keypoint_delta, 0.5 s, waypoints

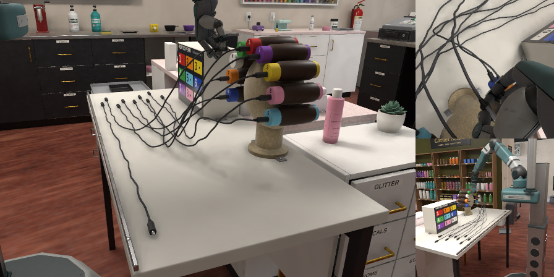R 42 110 866, 59 64 -49, -24 72 66, 0, tips 16 37 105, 19 57 107, 7 45 63. Camera 370, 1 36 93, 100 -2 0

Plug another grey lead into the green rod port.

R514506506503500501502500501t503513493i503486492m500501498
